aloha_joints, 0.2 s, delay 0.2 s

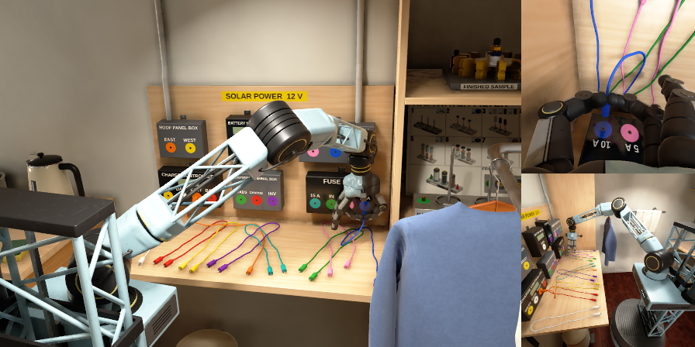R joints 59 55 46 73 -41 59 -111, 772 -473 91, 15 -4 -99, -18 98 -6, 0, tips 0 -13 159, 30 93 177, 0 7 161, -30 94 177. Torso joints 460. Base. Camera -755 -720 836, 87 34 -35, 35 -94 -5
[1.036, 0.968, 0.811, 1.277, -0.714, 1.030, -1.937, 0.00, 0.000, -0.013, 0.159, 0.030, 0.093, 0.177, 0.000, 0.007, 0.161, -0.030, 0.094, 0.177, 0.460, 0.000, 0.000, 0.000]

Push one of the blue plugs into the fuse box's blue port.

[0.995, 0.986, 0.806, 1.207, -0.706, 1.069, -1.936, 0.00, 0.000, -0.003, 0.152, 0.030, 0.093, 0.177, 0.000, -0.010, 0.150, -0.030, 0.094, 0.177, 0.460, 0.000, 0.000, 0.000]
